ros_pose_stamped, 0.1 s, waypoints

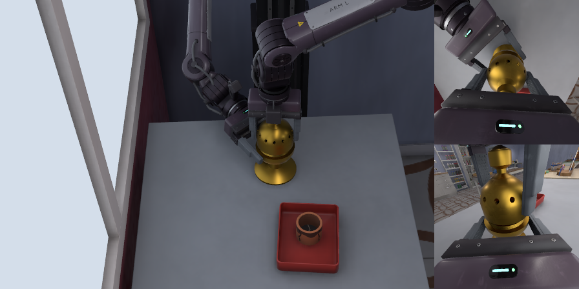R 392 -37 926, 77 62 -17, 62 -78 0, 89. L 394 -36 976, 0 0 -100, 10 99 0, 84. Camera 1510 -74 2175, -67 -6 -74, -1 100 -7
right_pose: {position: {x: 0.3919, y: -0.0369, z: 0.9260}, orientation: {x: -0.723, y: -0.252, z: -0.606, w: 0.214}}
right_gripper: {position: 0.0894}
left_pose: {position: {x: 0.3942, y: -0.0356, z: 0.9755}, orientation: {x: 0.051, y: 0.999, z: 0.001, w: 0.001}}
left_gripper: {position: 0.0835}

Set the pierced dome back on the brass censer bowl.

right_pose: {position: {x: 0.3912, y: -0.0367, z: 0.9268}, orientation: {x: -0.719, y: -0.254, z: -0.612, w: 0.209}}
right_gripper: {position: 0.0790}
left_pose: {position: {x: 0.3922, y: -0.0356, z: 0.9695}, orientation: {x: 0.051, y: 0.999, z: 0.001, w: 0.000}}
left_gripper: {position: 0.0718}
